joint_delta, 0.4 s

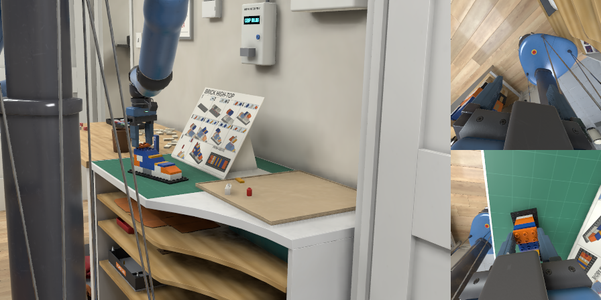R joints -36 42 50 0 -92 -30, 555 130 104, 0 -1 -100, 91 -41 1, 47. L joints 10 -48 143 0 -100 -10, 134 225 100, -9 -1 -100, 0 -100 1, 94. Torso joints 697. Base. Camera -1097 -796 451, 92 35 -19, 36 -93 1

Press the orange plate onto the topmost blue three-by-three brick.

R500504481500514500490 L502502499500498498500 B500500500
